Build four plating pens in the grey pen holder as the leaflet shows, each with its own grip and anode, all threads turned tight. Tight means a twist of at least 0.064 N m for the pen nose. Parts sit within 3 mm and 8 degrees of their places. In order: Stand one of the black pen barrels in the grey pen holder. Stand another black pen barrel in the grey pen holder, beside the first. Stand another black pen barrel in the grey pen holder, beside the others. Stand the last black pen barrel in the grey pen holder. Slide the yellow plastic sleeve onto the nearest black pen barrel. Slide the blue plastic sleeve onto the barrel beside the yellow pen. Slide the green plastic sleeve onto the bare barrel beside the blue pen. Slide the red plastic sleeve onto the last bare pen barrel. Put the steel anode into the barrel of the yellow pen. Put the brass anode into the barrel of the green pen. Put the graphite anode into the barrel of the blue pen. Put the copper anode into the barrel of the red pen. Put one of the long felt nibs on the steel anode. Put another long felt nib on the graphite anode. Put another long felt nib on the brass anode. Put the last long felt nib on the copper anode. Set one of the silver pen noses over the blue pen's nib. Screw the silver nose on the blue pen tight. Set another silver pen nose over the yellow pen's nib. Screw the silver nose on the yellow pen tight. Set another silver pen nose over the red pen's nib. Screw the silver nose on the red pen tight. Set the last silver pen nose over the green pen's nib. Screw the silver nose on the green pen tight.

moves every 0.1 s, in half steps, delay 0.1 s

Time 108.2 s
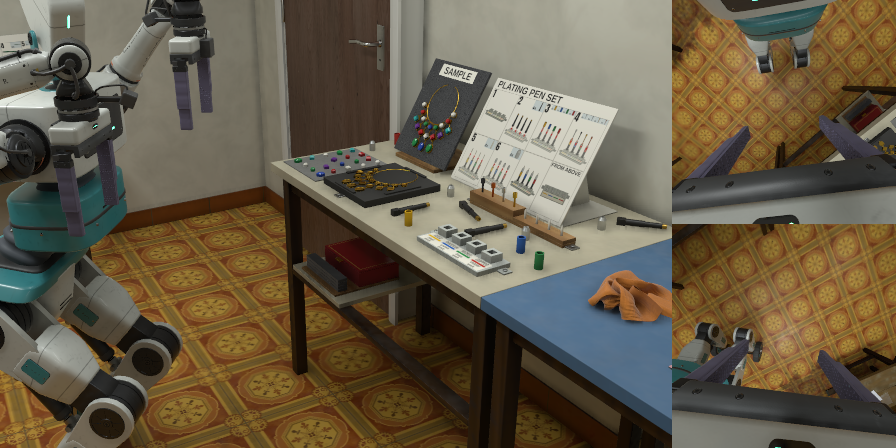C523 R392620551500600500484500401128e325571535 L424602641500600500516500599128e402548715

B505500426
B504500430
B504500435
B503500439
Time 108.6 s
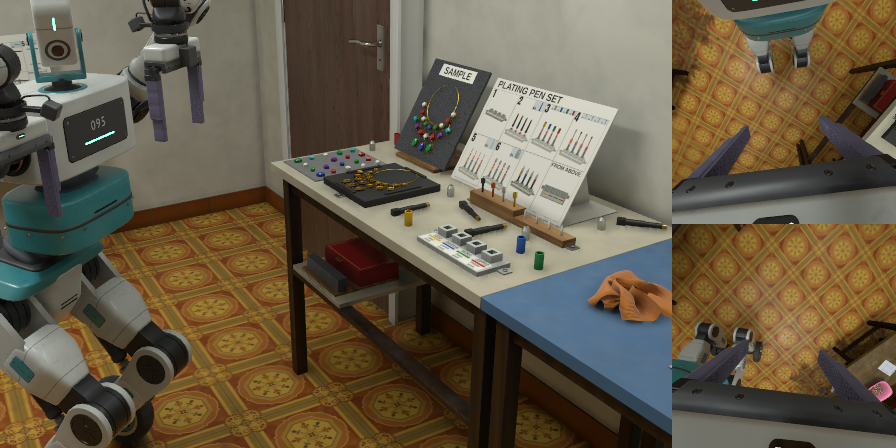C523 R368620540500600500463500407128e298571539 L419602621500600500537500593128e414548697

B503500444
B503500449
B503500455
R502500500 L502500502 B502500462
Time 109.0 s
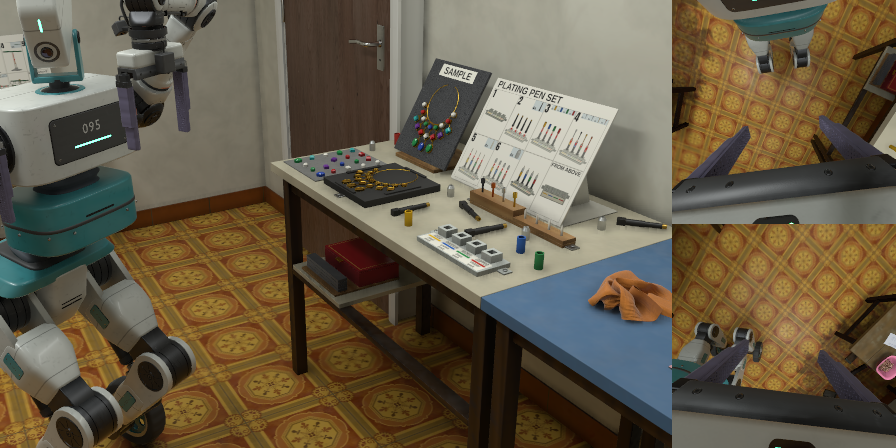C523 R348620535500600500448500415128e278571547 L412602607500600500552500585128e420548682

B502500469
B502500475
B501500481
B500500488
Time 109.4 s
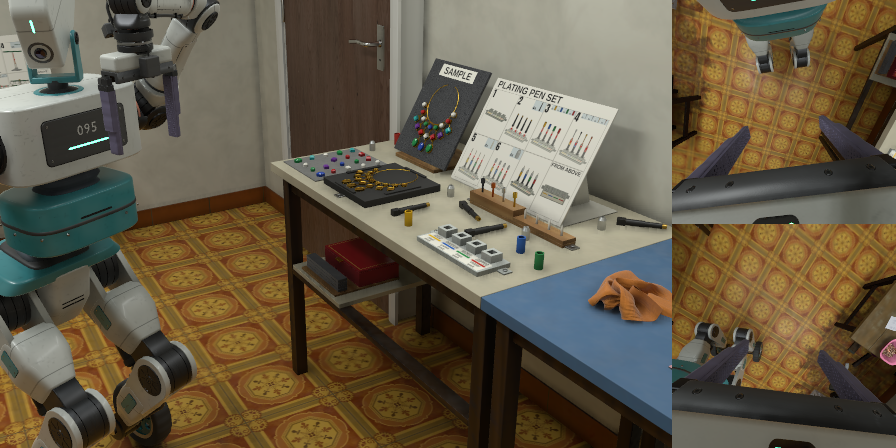C523 R337620534500600500440500420128e266571554 L407602600500600500560500580128e423548672

R502500502
B503500500
B509500501
B515500501
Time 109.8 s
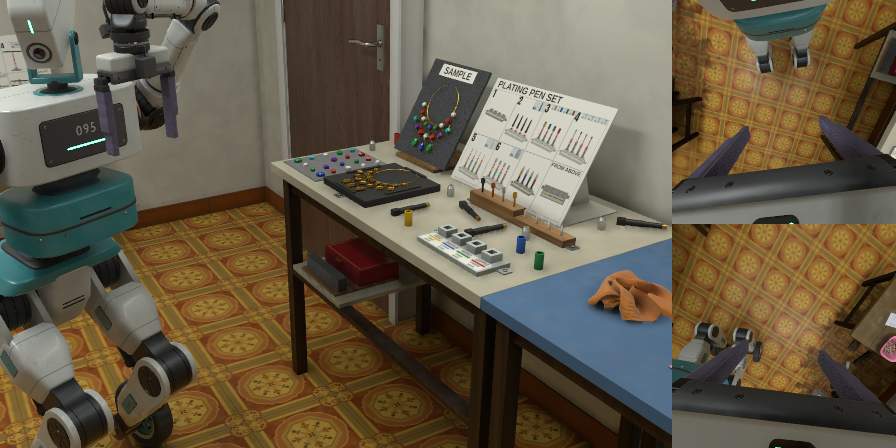C523 R337620534500600500439500421128e266571554 L407602599500600500561500580128e423548672

B521500502
B526500503
B532500503
B537500503
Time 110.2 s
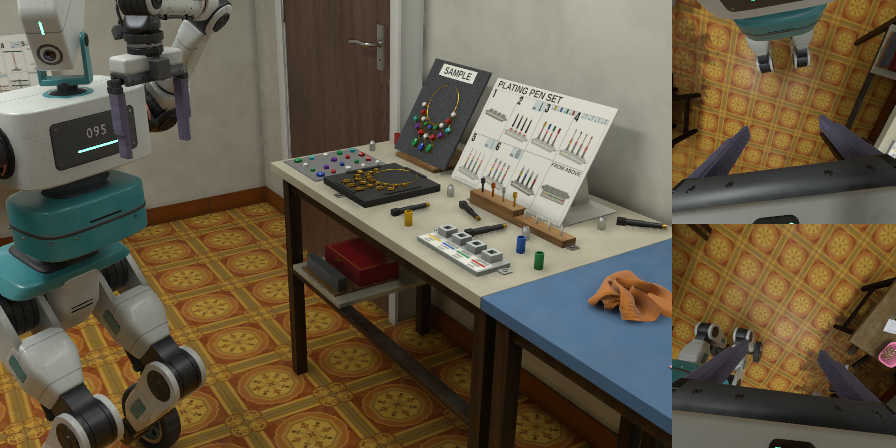C523 R345620528500600500440500420128e274571549 L416602594500600500560500580128e430548667

B542500503
B547500504
B551500505
B555500505
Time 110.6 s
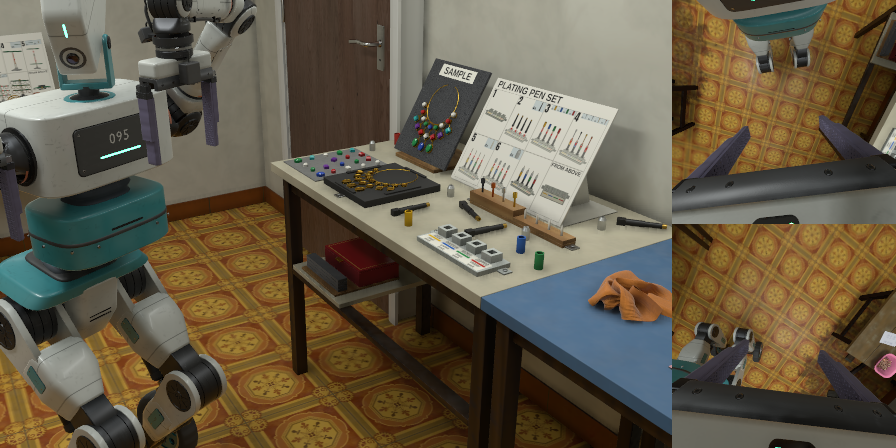C523 R362620517500600500441500419128e289571537 L432602583500600500559500581128e444548657

B559500505
B563501505
B566501506
B568500506
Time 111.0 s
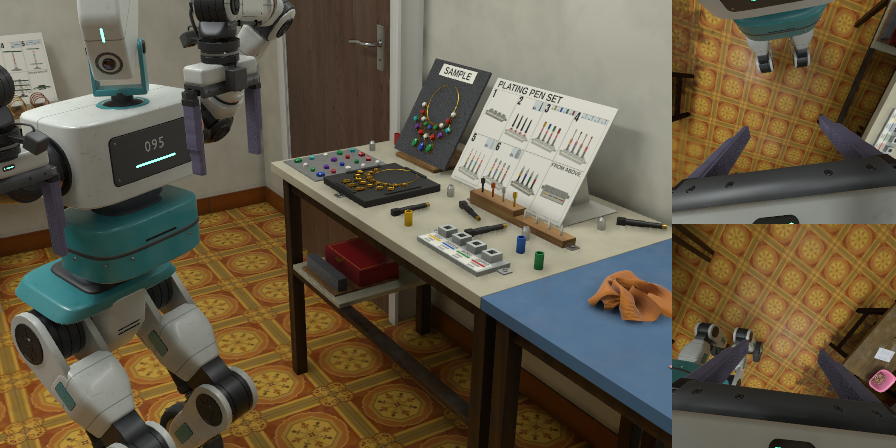C523 R389620499500600500442500418128e318571516 L457602567500600500558500582128e471548639

B569500506
L500500500 B571500507
B572501507
B573501507
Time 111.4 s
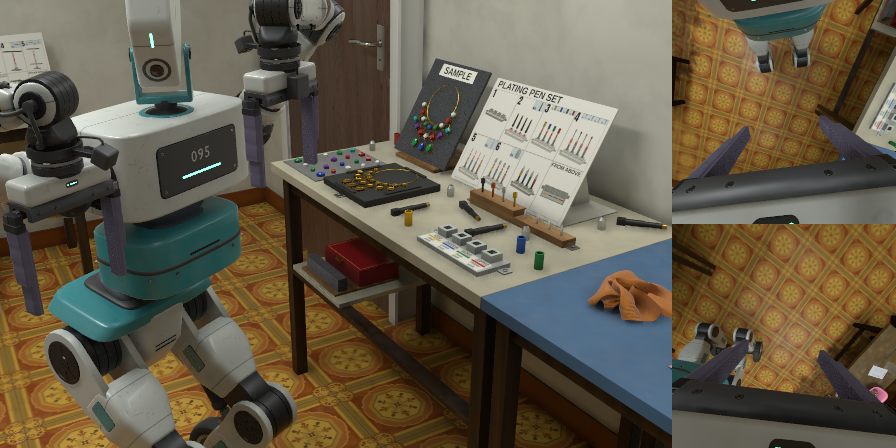C523 R414620483500600500444500417128e339571502 L481602552500600500556500583128e490548627

B573500506
B573500506
B572500506
B570501506
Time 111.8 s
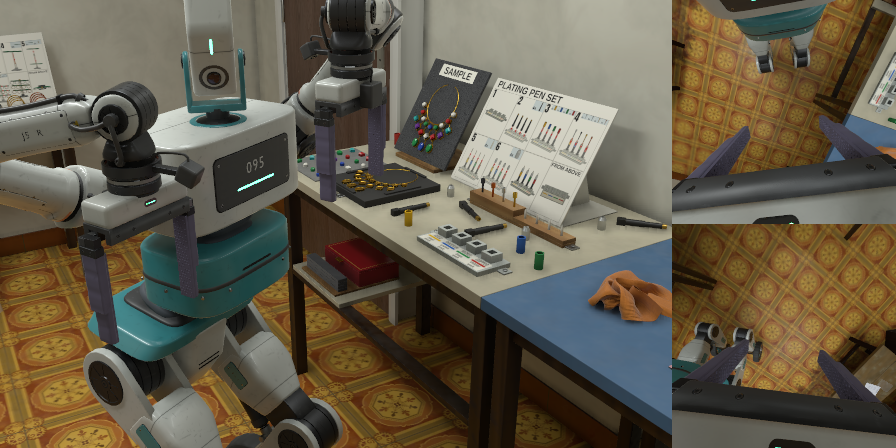C523 R443620466500600500445500416128e368571483 L509602536500600500555500584128e516548611

B568501506
B566500506
B563500506
B559500506
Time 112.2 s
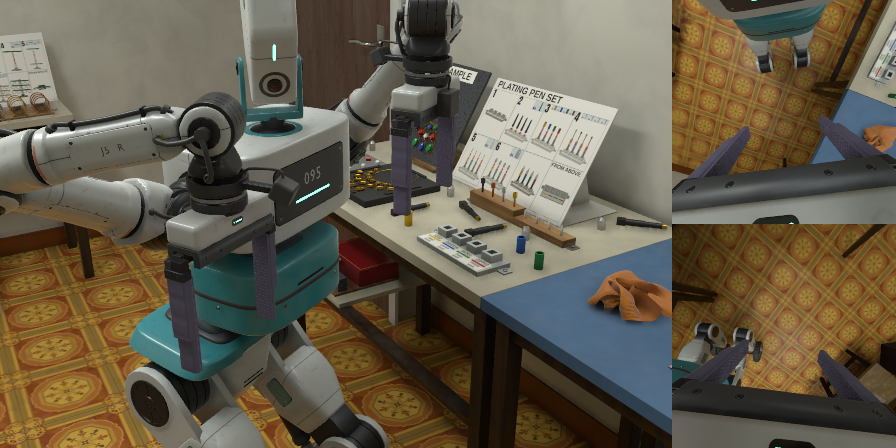C523 R474620448500600500447500415128e402571461 L538602520500600500553500585128e547548593

B556501505
B552500504
B548500504
B543500504
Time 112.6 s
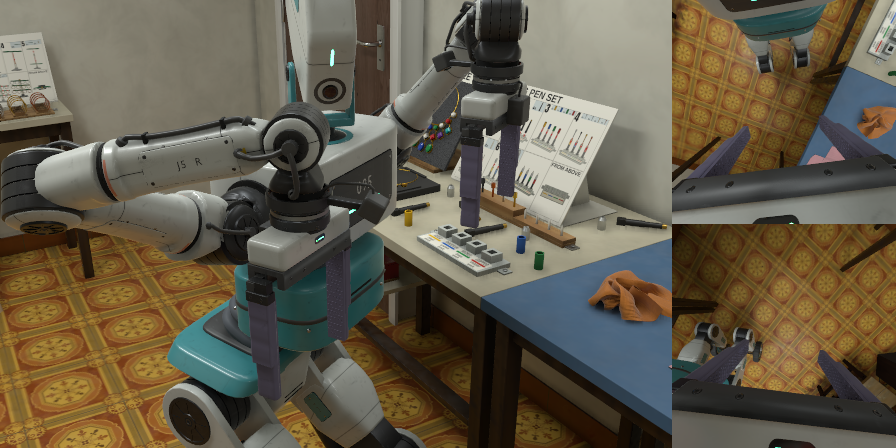C523 R493620437500600500448500414128e418571451 L556602510500600500552500586128e562548585

B538500504
B532500503
B527500502
B521500502
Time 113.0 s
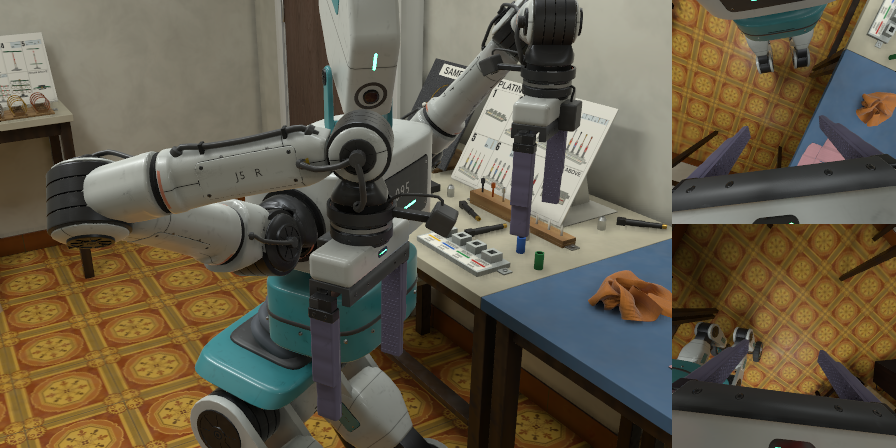C523 R508620429500600500449500414128e434571442 L570602502500600500551500586128e577548577

B515500502
B509500501
hold
hold
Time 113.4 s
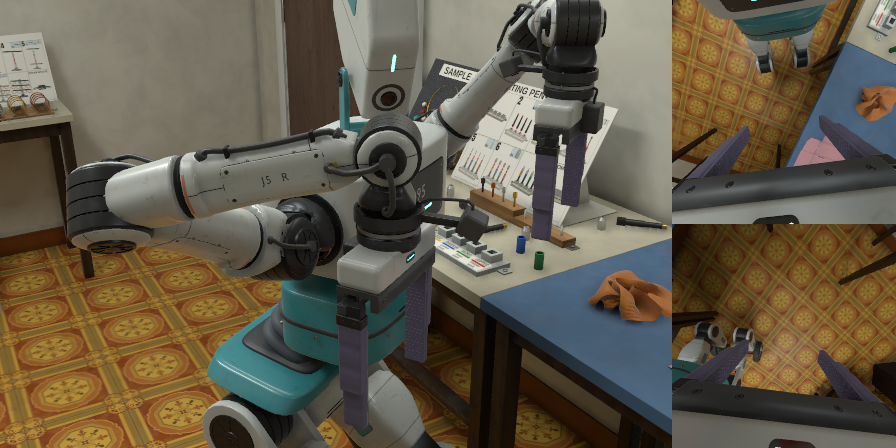C523 R513620426500600500449500414128e441571438 L576602500500600500551500586128e583548573

hold
L507500521500492498500
L517500546497484496491
L528500569497476496500
